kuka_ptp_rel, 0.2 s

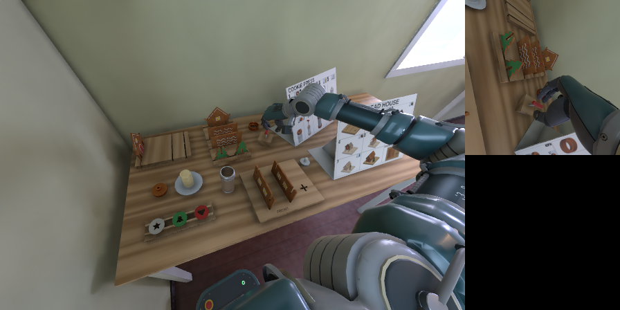R joints 103 89 -105 108 74 -48 -12, 514 -422 178, 17 -33 -93, 87 49 -1, 24, tips 15 27 125, 24 66 125, 6 66 125, -10 40 66, -21 39 59. Torso joints 741. Base. Head -26 49. Camera 122 -41 600, 59 -29 -75, -44 -90 0

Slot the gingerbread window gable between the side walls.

PTP_REL {A1 -0.98, A2 -7.15, A3 1.11, A4 -6.45, A5 -6.56, A6 -3.23, A7 13.28}
GRIP(23.6)
